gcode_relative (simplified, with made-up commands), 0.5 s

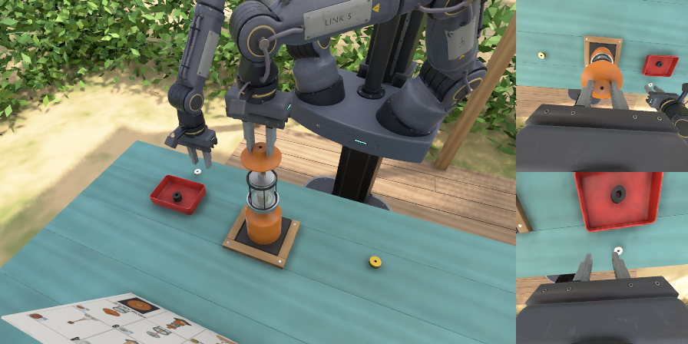R 479 -312 84, 0 0 -100, 21 -98 0, 36. L 532 -45 314, 0 0 -100, 22 -98 0, 31. Base. Camera 894 230 710, -55 -43 -72, -59 81 -4

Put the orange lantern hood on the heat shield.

T1 G91 G1 X-7.9 Y-39.5 Z-45.4
T2 G91 G1 X0.6 Y-0.6 Z-0.5 A0.0 B0.0 C0.0 S25.4
